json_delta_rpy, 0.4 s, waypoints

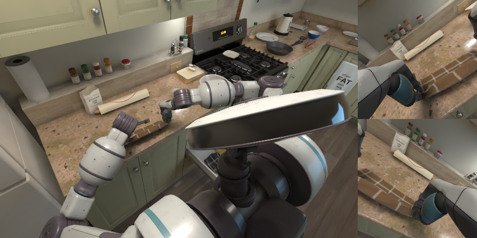R 652 -206 1002, -1 -1 -100, 100 -5 -1, 0, tips 20 46 154, 30 62 155, 5 62 153. L 664 51 1003, 1 0 -100, -100 5 -1, 0, tips 19 -46 153, 30 -63 154, 4 -61 153. Base. Camera 6 254 1796, 54 -46 -71, -62 -78 4

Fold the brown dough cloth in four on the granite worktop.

{"right": {"position": {"x": -1.1, "y": -0.3, "z": 12.5}, "rotation": {"roll": 0.0, "pitch": 0.1, "yaw": 0.0}, "thumb": {"thumb_x": 5.5, "thumb_y": 37.8, "thumb_z": -17.4}, "index": {"index_x": -2.8, "index_y": -24.9, "index_z": -12.4}, "middle": {"middle_x": 1.5, "middle_y": -7.8, "middle_z": -4.2}}, "left": {"position": {"x": -2.5, "y": 0.5, "z": 12.5}, "thumb": {"thumb_x": 6.2, "thumb_y": -35.0, "thumb_z": -15.4}, "index": {"index_x": -1.0, "index_y": 22.9, "index_z": -11.1}, "middle": {"middle_x": 2.3, "middle_y": 9.1, "middle_z": -5.0}}, "base": {"forward": 0.0, "left": -0.2, "turn_left": 0.0}}
